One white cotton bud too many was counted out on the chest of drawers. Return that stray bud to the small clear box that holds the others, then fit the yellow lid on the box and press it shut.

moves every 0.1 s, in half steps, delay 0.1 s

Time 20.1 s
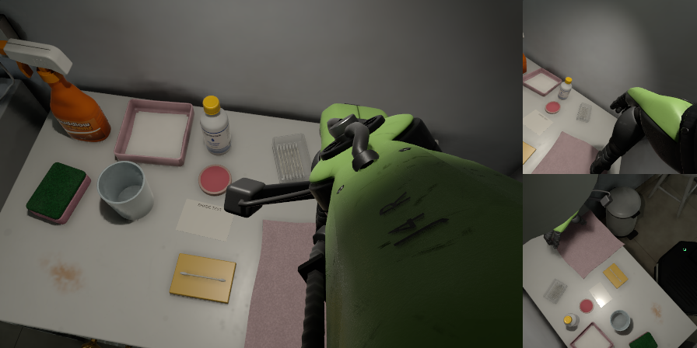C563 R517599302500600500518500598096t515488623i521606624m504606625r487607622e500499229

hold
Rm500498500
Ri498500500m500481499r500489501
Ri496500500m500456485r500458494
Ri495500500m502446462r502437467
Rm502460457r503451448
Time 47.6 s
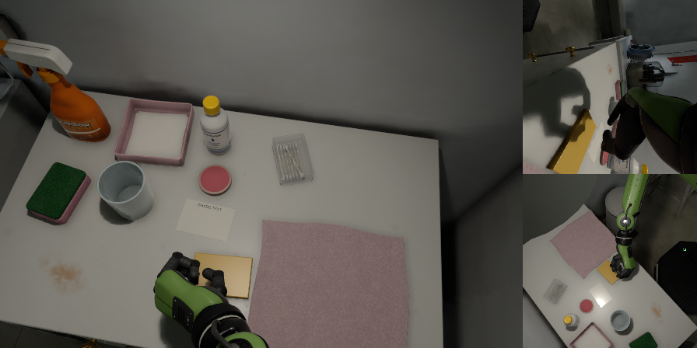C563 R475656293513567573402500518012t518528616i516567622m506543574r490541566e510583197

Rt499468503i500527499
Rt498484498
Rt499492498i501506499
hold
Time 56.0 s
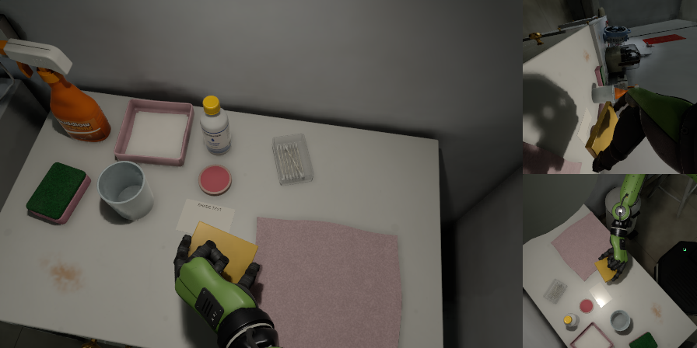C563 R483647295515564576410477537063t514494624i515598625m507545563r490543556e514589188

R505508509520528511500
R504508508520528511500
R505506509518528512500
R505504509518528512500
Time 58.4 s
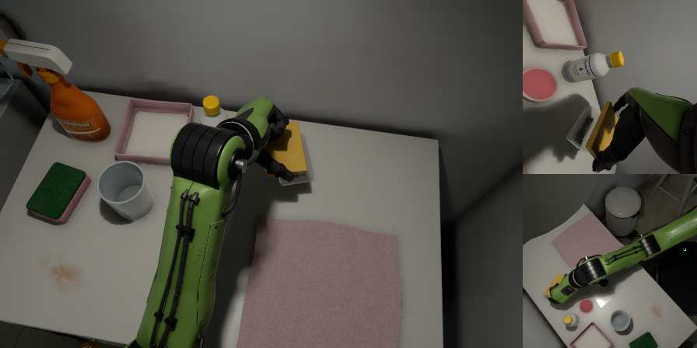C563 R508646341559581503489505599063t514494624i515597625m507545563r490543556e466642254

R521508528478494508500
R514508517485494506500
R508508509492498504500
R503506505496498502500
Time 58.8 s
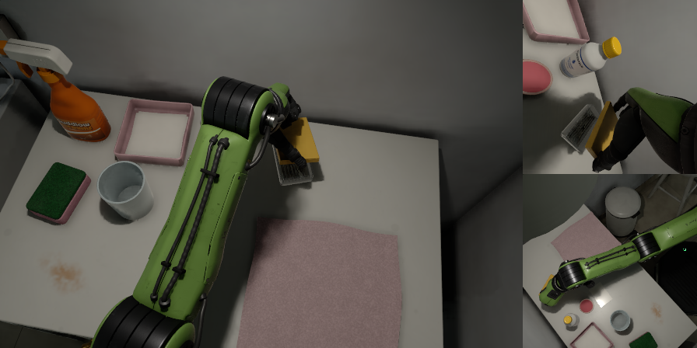C563 R512648346554584491484520597063t514494624i515597625m507545563r490543556e466624263

R502504504
hold
R499500502500500500500
hold
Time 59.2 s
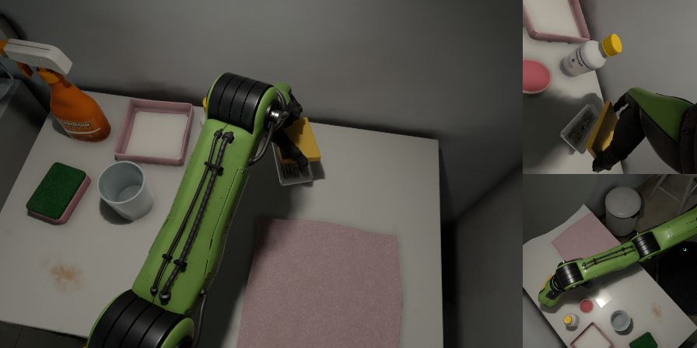C563 R512649347554584491483521596063t514494624i515597625m507545563r490543556e466621264

R500500500
hold
R502502501
R503512505499500502500
R505524507
R503532505
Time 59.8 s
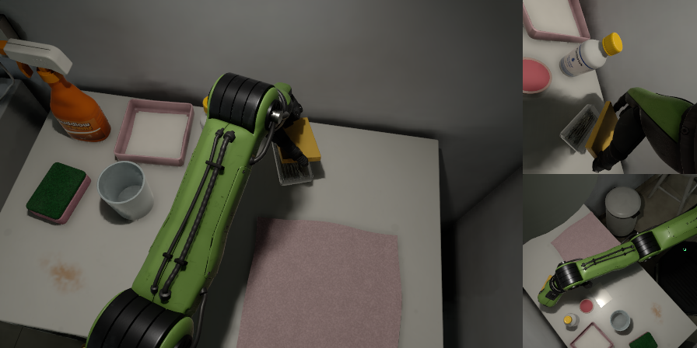C563 R513650347553584490483522596063t514494624i515597625m507545563r490543556e466620265

R502530504
R500524503
R499520502
R496512499
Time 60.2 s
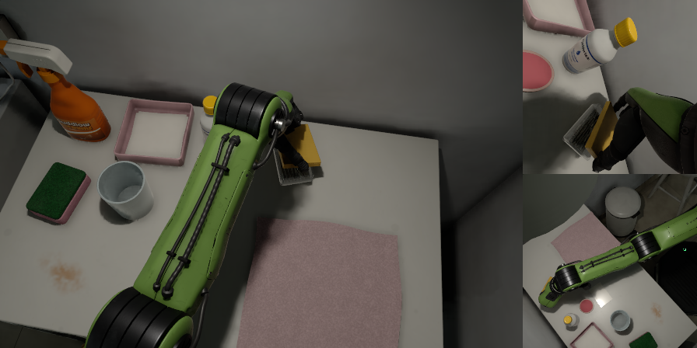C563 R513656348553584490483522596063t514494624i515597625m507545563r490543556e466620265

R493504496
R491500495
R492498494
R495500491501500498500
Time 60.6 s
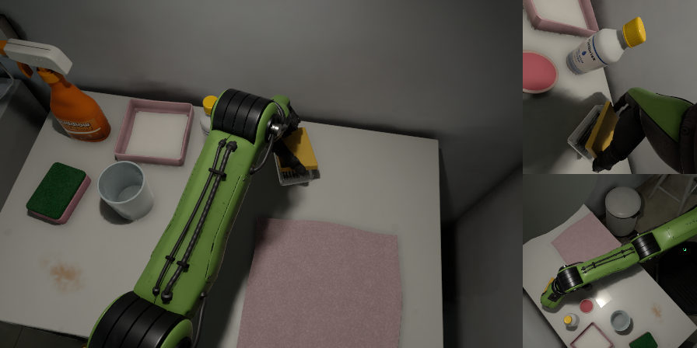C563 R512658347553584490483522596063t514494624i515597625m507545563r490543556e466623264

R496502489503500497500
R496506489509502495500
R495510491516502490500
R496512492519500490500
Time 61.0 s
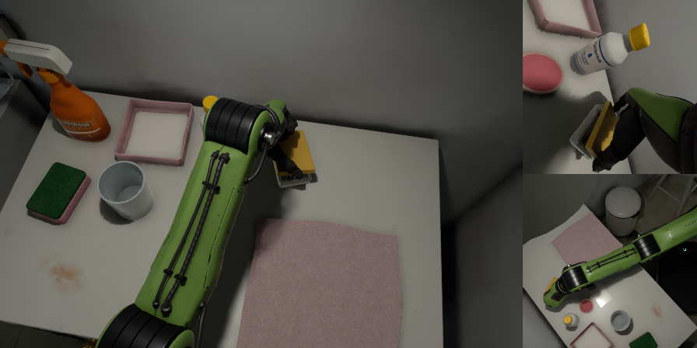C563 R511658345555583493485519597063t514494624i515598625m507545563r490543556e465631261

R496510492519502492500
R498508493516502493500
R498506496512500495500
R500506497511500496500
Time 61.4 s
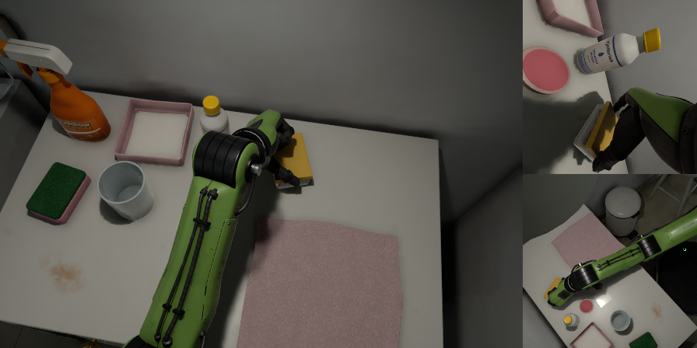C563 R510660344561579504486506599063t514494624i515597625m507545563r490543556e465643254

R500506497510500498500
R500506497
R500504500501500498500
R500502500
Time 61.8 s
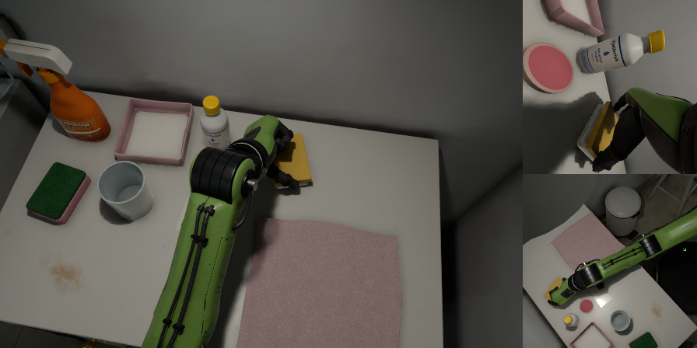C563 R510662344562578509486500599063t514494624i515598625m507545563r490543556e465647251

hold
hold
hold
Rt502540499i502463499
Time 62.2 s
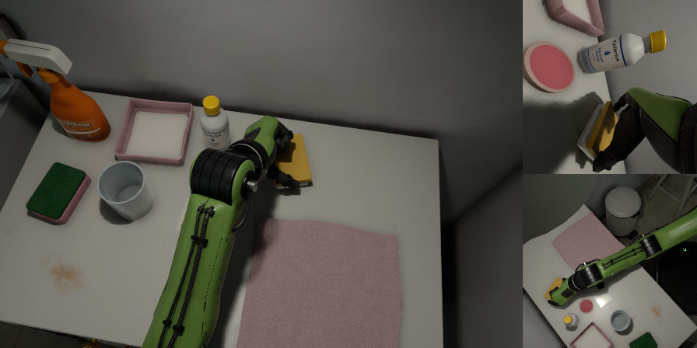C563 R510662344563577509486500599063t513494624i515598625m507545563r490543556e465647251

R498504499t502543498i502460498
R497506500
R499506502i503459498r500501500
R500508500
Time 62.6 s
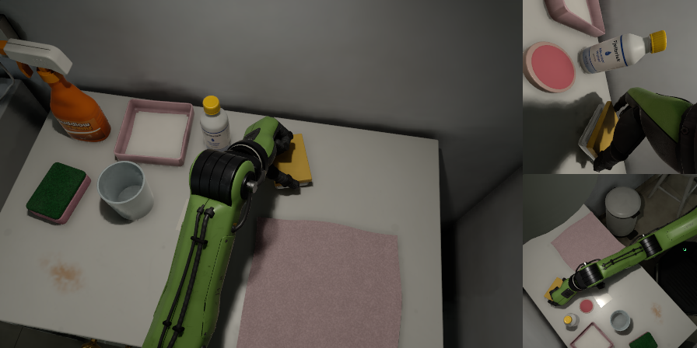C563 R510662344563577509486500599062t512494624i514598625m507545563r490543556e465647251

R500512500
R500514500
R500516500499500502500t505542499
R502518501
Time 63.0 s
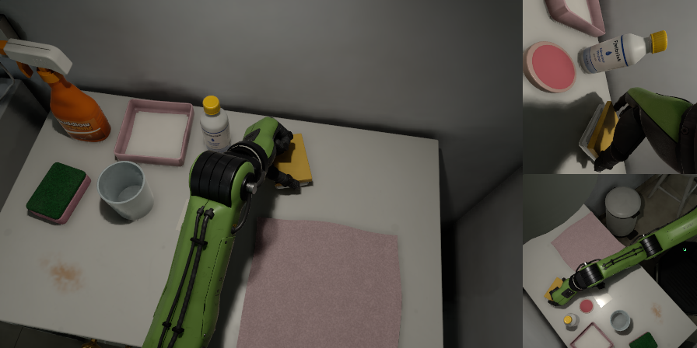C563 R510662344563577509486499599062t511495624i515598625m507545563r490543556e465648251

R502520501
R500522500
R502524501t507542499i502459498
R502524501
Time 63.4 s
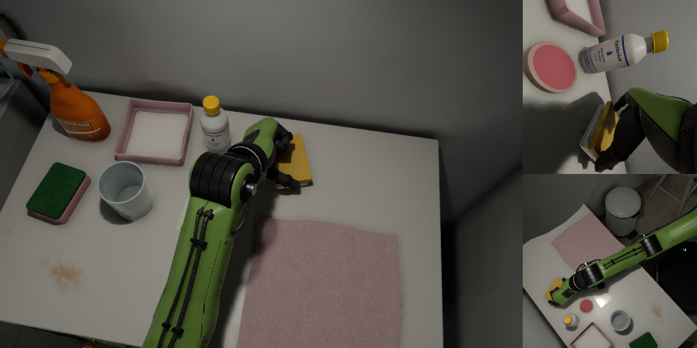C563 R510663344563577510486499599062t510495624i515598625m507545563r490543556e465648250

R502526501
R502528501t509542499
R502530501
R502532501
R503504503499500502500t506543499
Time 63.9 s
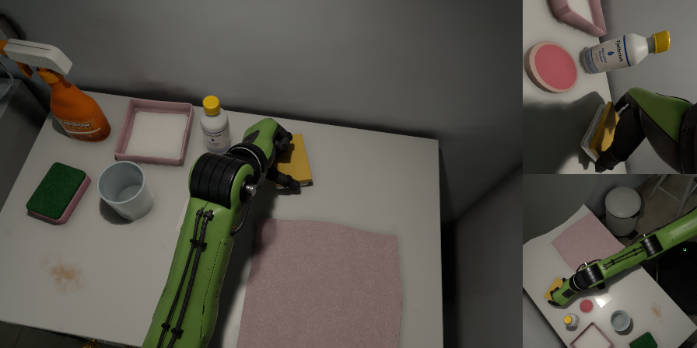C563 R510663344563577510486499599062t510495623i513598625m507545563r490543556e465648250

R503504503
hold
hold
hold
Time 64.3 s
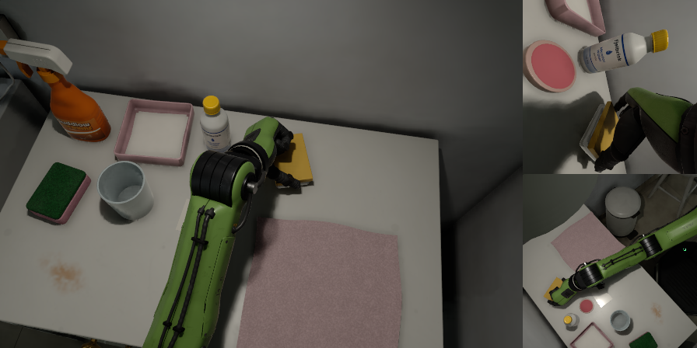C563 R510662344563577509486499599062t511495624i514598625m507545563r490543556e465647251

hold
R502502501500500500500
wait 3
R500500500
hold
hold
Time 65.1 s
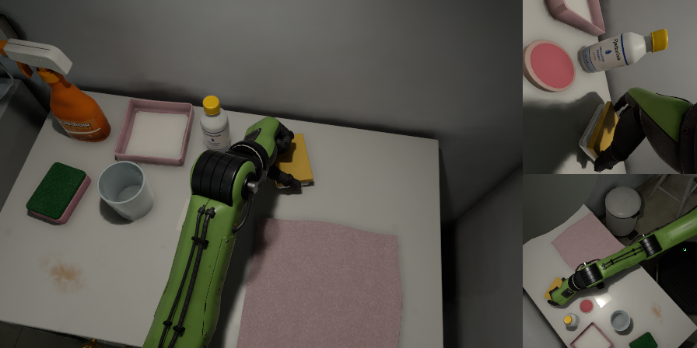C563 R511662344563577509486499599062t512495624i514598625m507545563r490543556e465647251

hold
Rt503541499i503461499
Rt501519502i501481502
Rt500499500i499500500
Rt500498500i499502500
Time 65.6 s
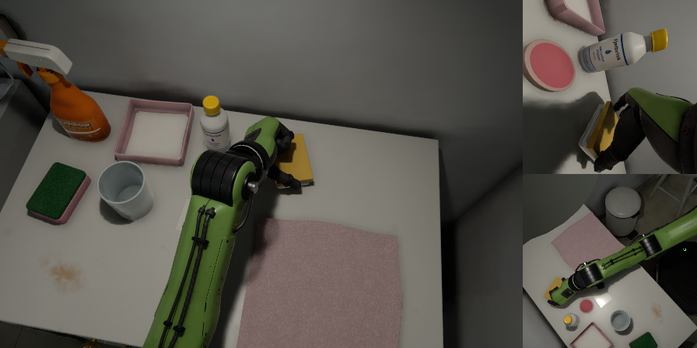C563 R511662344563577509486499599063t511494624i515598625m507545563r490543556e465647251

Rt500498500i499503500
Rt500499500i500503500
Rt502496499i501506498m500499503r500499503
Rt503497500i501504499m500500506r500498506
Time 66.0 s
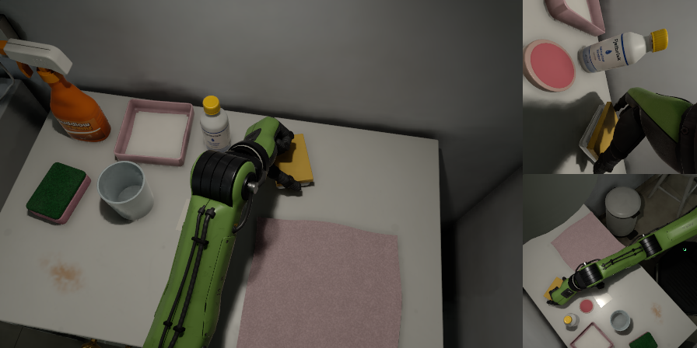C563 R511662344563577509486499599069t511490623i514603624m507544563r490543556e465647251

Rt503498500i501502499m500500506r500497507
Rm499500506r500498506
Rm499499505r500499504
Rm500500504
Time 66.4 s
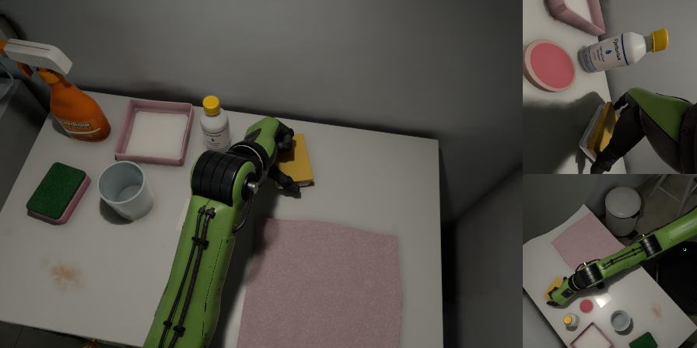C563 R510662344563577509486499599072t514487623i515605623m506544571r490540564e465647251

Rt501500500
Rm500500501r500500501
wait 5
R498496499
R497490497500502503500
